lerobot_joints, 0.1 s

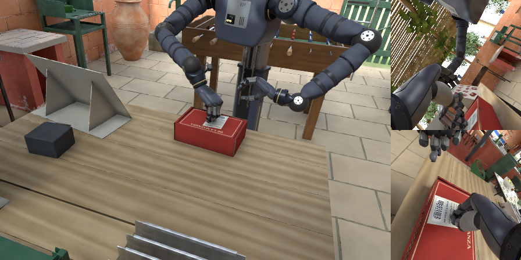R joints 65 1 -89 69 -95 49 147, 475 172 875, 1 1 -100, -7 100 0, 0, tips 13 43 124, 20 49 125, 4 49 125, -12 51 121, -28 53 109. L joints 22 81 -72 107 10 60 12, 338 215 956, 40 -77 -49, 19 60 -78, 21, tips 15 -29 124, 21 -65 125, 4 -65 125, -12 -65 121, -27 -67 110. Torso joints 759. Base. Camera 1283 764 1422, -66 -55 -52, -66 75 5
{"right_j1.pos": 65.0, "right_j2.pos": 1.1, "right_j3.pos": -88.6, "right_j4.pos": 69.0, "right_j5.pos": -94.8, "right_j6.pos": 48.8, "right_j7.pos": 147.0, "right_grip.pos": 0, "right_thumb_x.pos": 13.2, "right_thumb_y.pos": 42.7, "right_thumb_z.pos": 123.7, "right_index_x.pos": 20.5, "right_index_y.pos": 49.4, "right_index_z.pos": 125.2, "right_middle_x.pos": 4.1, "right_middle_y.pos": 49.4, "right_middle_z.pos": 124.7, "right_ring_x.pos": -12.5, "right_ring_y.pos": 51.1, "right_ring_z.pos": 121.1, "right_little_x.pos": -27.5, "right_little_y.pos": 52.9, "right_little_z.pos": 109.4, "left_j1.pos": 21.9, "left_j2.pos": 80.5, "left_j3.pos": -71.6, "left_j4.pos": 106.7, "left_j5.pos": 10.3, "left_j6.pos": 60.4, "left_j7.pos": 11.7, "left_grip.pos": 22, "left_thumb_x.pos": 15.3, "left_thumb_y.pos": -28.6, "left_thumb_z.pos": 124.5, "left_index_x.pos": 21.1, "left_index_y.pos": -64.9, "left_index_z.pos": 125.2, "left_middle_x.pos": 3.7, "left_middle_y.pos": -64.9, "left_middle_z.pos": 125.3, "left_ring_x.pos": -12.0, "left_ring_y.pos": -64.9, "left_ring_z.pos": 121.2, "left_little_x.pos": -27.4, "left_little_y.pos": -67.2, "left_little_z.pos": 109.6, "t1.pos": 758.7, "forward.pos": 0.0, "left.pos": 0.0, "turn_left.pos": 0.0}

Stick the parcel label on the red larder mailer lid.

{"right_j1.pos": 64.5, "right_j2.pos": 2.7, "right_j3.pos": -89.8, "right_j4.pos": 72.6, "right_j5.pos": -96.6, "right_j6.pos": 48.1, "right_j7.pos": 149.9, "right_grip.pos": 0, "right_thumb_x.pos": 16.2, "right_thumb_y.pos": 55.2, "right_thumb_z.pos": 119.2, "right_index_x.pos": 20.2, "right_index_y.pos": 43.1, "right_index_z.pos": 123.1, "right_middle_x.pos": 4.1, "right_middle_y.pos": 46.4, "right_middle_z.pos": 123.7, "right_ring_x.pos": -12.5, "right_ring_y.pos": 51.2, "right_ring_z.pos": 121.1, "right_little_x.pos": -27.6, "right_little_y.pos": 53.0, "right_little_z.pos": 109.4, "left_j1.pos": 21.4, "left_j2.pos": 82.6, "left_j3.pos": -71.5, "left_j4.pos": 107.4, "left_j5.pos": 10.9, "left_j6.pos": 62.0, "left_j7.pos": 11.7, "left_grip.pos": 22, "left_thumb_x.pos": 14.9, "left_thumb_y.pos": -28.1, "left_thumb_z.pos": 124.4, "left_index_x.pos": 21.1, "left_index_y.pos": -64.9, "left_index_z.pos": 125.2, "left_middle_x.pos": 3.8, "left_middle_y.pos": -64.6, "left_middle_z.pos": 125.3, "left_ring_x.pos": -12.0, "left_ring_y.pos": -65.0, "left_ring_z.pos": 121.2, "left_little_x.pos": -27.4, "left_little_y.pos": -67.0, "left_little_z.pos": 109.4, "t1.pos": 758.3, "forward.pos": -0.1, "left.pos": 0.0, "turn_left.pos": 0.0}
